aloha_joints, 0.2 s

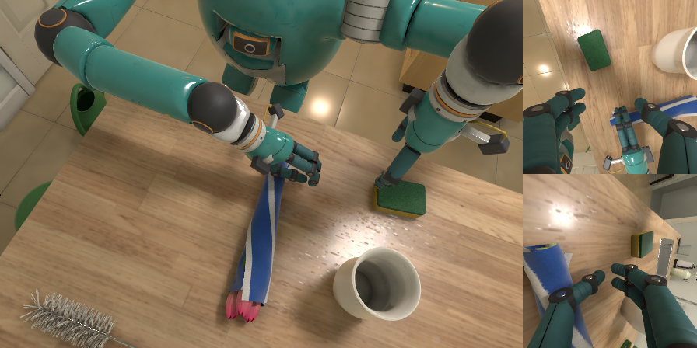R joints 116 27 -67 91 102 -51 -16, 413 246 51, -15 73 -67, -12 65 75, 8, tips 0 -15 148, 12 10 147, -12 10 147. L joints 140 101 -76 109 -60 114 35, 390 353 182, 0 1 -100, 99 -17 0, 70, tips 0 44 145, 12 -42 147, -12 -43 147. Torso joints 372. Base. Camera 688 223 614, -39 -9 -92, -40 91 8
[2.443, 1.771, -1.325, 1.908, -1.054, 1.995, 0.612, 0.55, 0.000, 0.044, 0.145, 0.012, -0.042, 0.147, -0.012, -0.043, 0.147, 2.019, 0.478, -1.165, 1.596, 1.783, -0.888, -0.271, 0.06, 0.000, -0.015, 0.148, 0.012, 0.010, 0.147, -0.012, 0.010, 0.147, 0.372, 0.000, 0.000, 0.000]

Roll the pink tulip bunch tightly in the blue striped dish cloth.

[2.445, 1.770, -1.324, 1.909, -1.052, 1.996, 0.615, 0.55, 0.000, 0.044, 0.145, 0.012, -0.043, 0.147, -0.012, -0.043, 0.147, 2.031, 0.486, -1.143, 1.598, 1.797, -0.904, -0.266, 0.09, 0.000, -0.018, 0.147, 0.012, 0.010, 0.147, -0.012, 0.010, 0.147, 0.372, 0.000, 0.000, 0.000]
